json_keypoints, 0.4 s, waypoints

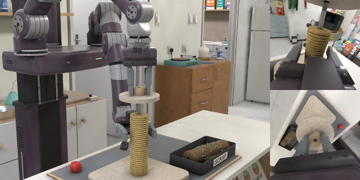R 553 -183 296, 1 1 -100, -70 -72 -1, 39. L 556 -185 158, 80 -61 -1, -61 -80 0, 80. Base. Camera 1158 -997 508, -59 78 -20, 79 61 0
{"right": {"points": [552.1, -183.6, 416.4, 573.4, -161.8, 296.7, 532.2, -204.1, 296.2]}, "left": {"points": [461.0, -112.0, 159.2, 526.4, -224.3, 158.4, 586.6, -145.0, 158.4]}, "base": [0.0, 0.0, 0.000]}

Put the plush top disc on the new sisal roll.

{"right": {"points": [551.7, -183.3, 406.7, 569.0, -165.7, 286.9, 535.9, -199.8, 286.5]}, "left": {"points": [460.5, -112.7, 159.2, 526.7, -224.4, 158.4, 586.4, -144.8, 158.4]}, "base": [-0.1, 0.2, 0.000]}
